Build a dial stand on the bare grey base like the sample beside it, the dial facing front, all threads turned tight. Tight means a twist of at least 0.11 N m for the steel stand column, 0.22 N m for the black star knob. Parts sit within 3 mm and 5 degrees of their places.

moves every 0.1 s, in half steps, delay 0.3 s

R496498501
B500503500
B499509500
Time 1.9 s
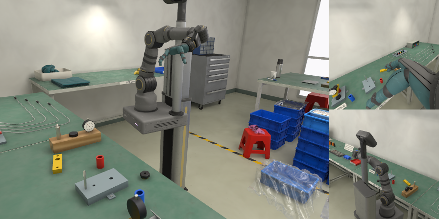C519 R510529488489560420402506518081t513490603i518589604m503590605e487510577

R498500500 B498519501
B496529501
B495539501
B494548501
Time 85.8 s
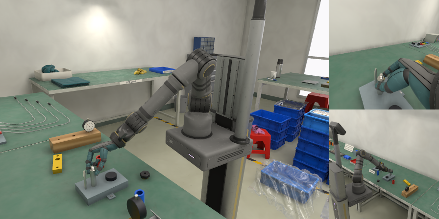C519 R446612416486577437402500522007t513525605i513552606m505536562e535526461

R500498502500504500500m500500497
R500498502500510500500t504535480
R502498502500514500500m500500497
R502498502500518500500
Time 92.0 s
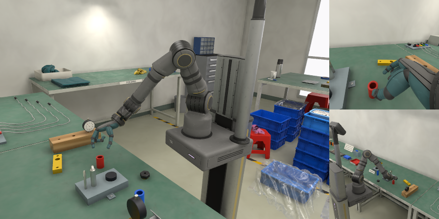C519 R441612461499577436400500500031t513510604i513570605m505537562e519520476

hold
R500514488t500504500i500497500e494514483
R501530478t500505500i500495500e489524472
R500544466i500495500e484532464
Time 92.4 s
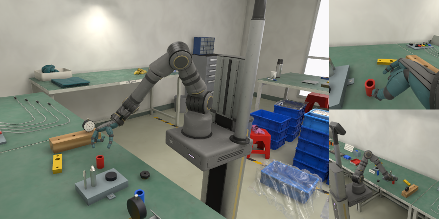C519 R440613462501577436400500497031t513510604i513570605m505537562e516522476

R501548462t500505500i500496500e484534464
R500542466t501515498i501486498m500500498
R502536472t500502500i500497500m500500501
R500522482t499496501i499503501m500500501
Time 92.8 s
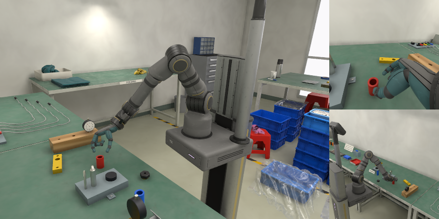C519 R441617459502577436400500497025t513514604i513565605m505537562e515524473

Rt499492501i499507501
Rt500496501
Ri500501500
hold
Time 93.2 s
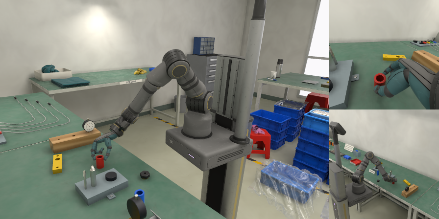C519 R441622454502577436400500497020t513517604i513562606m505536562e513528469

hold
Rt500507500i500494500
R498500500
Rt500506500i500494500
Rt500506500i500494500
Rt500504499i500496499
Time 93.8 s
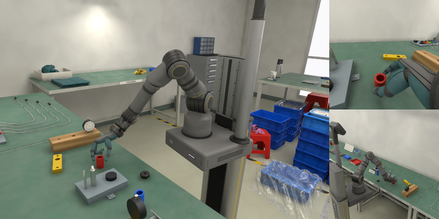C519 R441623454501577436400500497022t513516605i513563606m505537562e513529468

Rt500510497i501490497m500500498
Rt501516495i502485495m500500497
Rt502517495i503484495
R498484498t502517495i503484495m500500497
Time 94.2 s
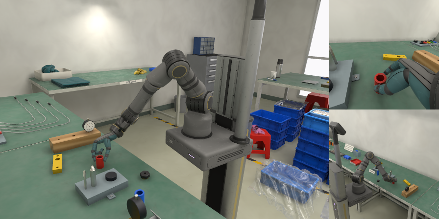C519 R441623454501577436400500497015t513520605i512558606m505537562e513529468

R501460494
R503434478500502498500m500500497
R508418455500506498500
R509410429500510498500e574444540
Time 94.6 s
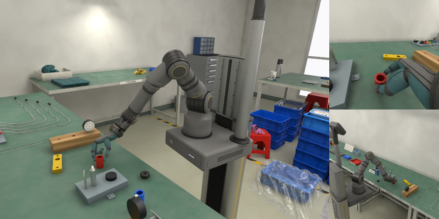C519 R441623454501577436400500497013t513521604i513557605m506537559e513529468

R514408409500512500500m500500498
R515412399500514500500
R516418393498514500500
R516426393498514500500m500500498
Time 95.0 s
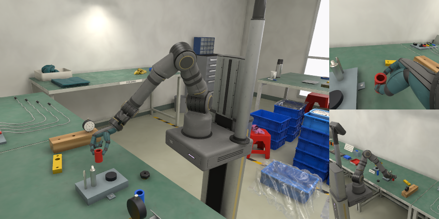C519 R441612448501577436400501500013t513521604i514558605m506537556e521521474

R515436395498512500500
R514450405500510500500
R511466417500510500500
R508488438
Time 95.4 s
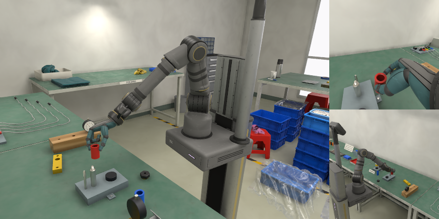C519 R444599432496577436400501507013t513521604i514558605m506537554e530515480

R505512462
R502524482
hold
hold
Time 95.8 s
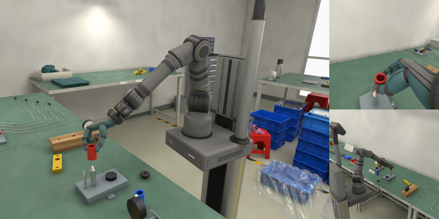C519 R445592419492577436401501513013t513521604i514558605m506537553e532515479

hold
R498500502
Rt503516495m500501499
hold
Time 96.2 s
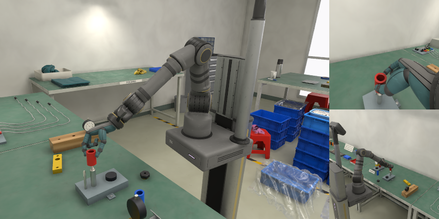C519 R446595416492577436401501513013t513521604i514558605m506537553e533517475

hold
R500502502
R500506502
R502512500
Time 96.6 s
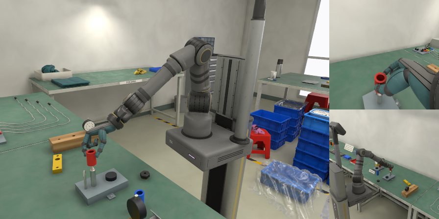C519 R446595416492577436401501513014t514521604i514557605m506538552e533517475

R500518500
R500522500
R498522502e510516469
R498520502e510516471
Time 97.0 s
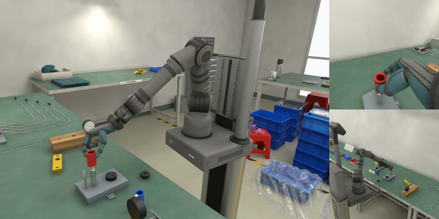C519 R446597416492577436401501513014t514521604i514557605m506538552e533517474

R500516500e509514477
R500514500e504510482
R500514502e504510484
R500520502e503514478
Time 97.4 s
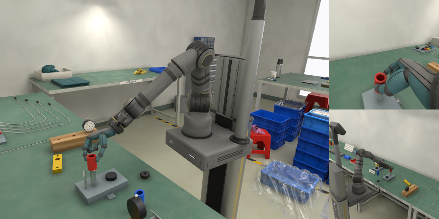C519 R446600416492577436401501513014t514521604i514557605m506538552e534519470

R498530502e504522472
R498540500e503530462
R498548500e503536458
R500550500e501538458
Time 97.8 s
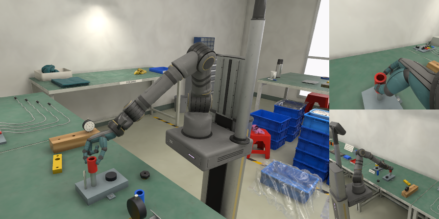C519 R446603416492577436401501513014t514521604i514558605m506538552e535521467

R500550502
R500542502
R498534500
R498524500
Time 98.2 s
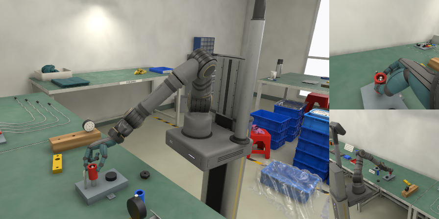C519 R446610416492577436401501513014t514521604i514557605m506538552e535526461

R498518500
hold
hold
hold
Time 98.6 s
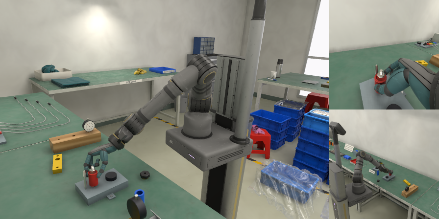C519 R446615416492577436401501513014t514521604i514557605m506538552e535531456

hold
Rt501509498i500492498
Rt499500500i500499500
R500498500t500499500i500501500
Rt501499500i501501500
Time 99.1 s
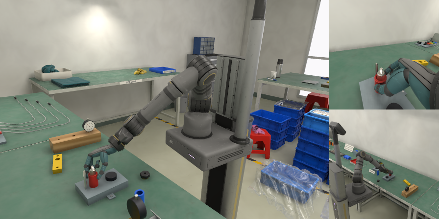C519 R446616416492577436401501513014t514521604i514557605m506538552e535532455

Rt501498500i501502500
Rt500497500i500502500
Rt500494500i500506500m500499504
Ri499505500m500499505
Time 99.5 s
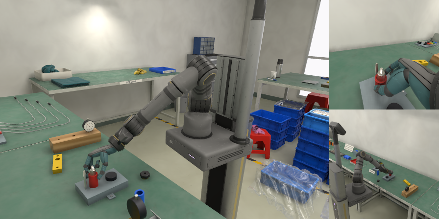C519 R446616416492577436401501513017t513519604i514560605m506538552e535532455

Rt499496500m500500506
Rm500500505
R500486514m500500505
R502468529i500501500
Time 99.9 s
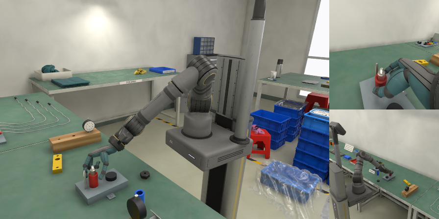C519 R446616416492577436401501513024t513514604i513565605m506537556e535532456

R503438543
R506416549e508428580
R505398543
R504390533
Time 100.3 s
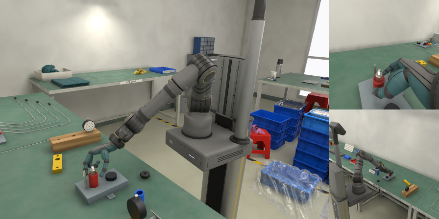C519 R446614418492577436401500513026t513513604i513566605m506537562e535530457

R501392524
R500400518500500498500
R498420514e476460622
R497434510e479476598
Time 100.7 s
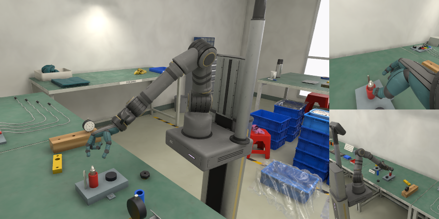C519 R447598424492577436401501513026t513513604i513566605m506537562e536518471

R497446508499500504500e489486571
R499456506500500502500e498492548
R502472502e500496528
hold
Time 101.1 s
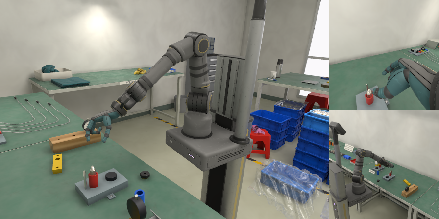C519 R447586426492577436401501514026t513513604i513566605m506537562e533511490

hold
R500500500
hold
hold
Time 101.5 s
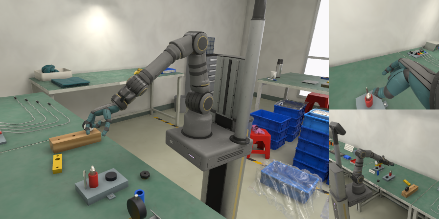C519 R447581427491577436401500514026t513513604i513566605m506537562e533510497

R498500502
R490498503504500502500
R471496506509500505500
R448494512519500508500
R423490518527500511500
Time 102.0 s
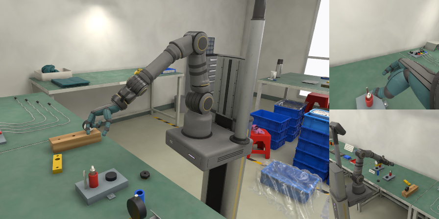C519 R447581427492577436401500514026t513513604i513566605m506537562e533510497

R404490528537498513500
R391490536543496513500e443522473
R381494545549492510500e433528469
R381498551552486505500e427534471
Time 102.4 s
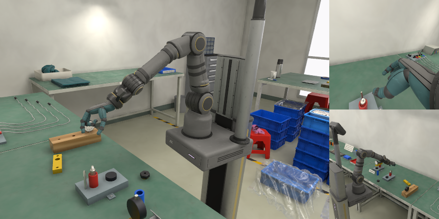C519 R441581428489581442401496513026t513513604i513566605m506537562e529511495

R384504556553480499500e418542475
R392508559551474494500e415548483
R402512558545466492500e416552491
R414512556539462491500e422554498
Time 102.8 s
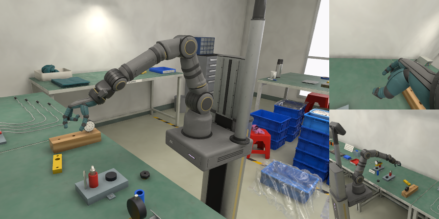C519 R424580435485592463401488508026t513513604i513566605m506537562e520514491

R427512551532458490500e427554503
R440510545525458491500e436550508
R451508538519460494500e446546509
R462506531515464496500e458538511
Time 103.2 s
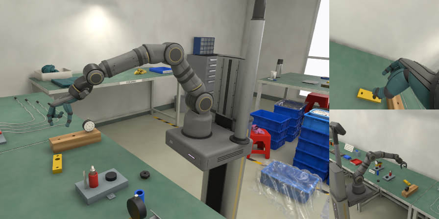C519 R408582445493599486401492490026t513513604i513566605m506537562e506522489

R473504523508472499500e471530508
R484502514504482499500e481518506
R493500509502490500500
R498500504
